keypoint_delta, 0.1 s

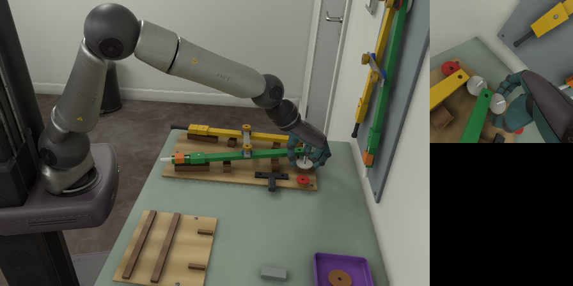R 226 561 776, 0 100 0, 100 0 1, 41, tips 15 18 124, 24 75 125, 6 74 125, -10 43 56, -22 42 51. Base. Camera 593, 0 54 84, 100 1 0

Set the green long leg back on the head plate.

R500500500496500500505500500t500498500i500502500m500503500r500499502l501500501 B500500500
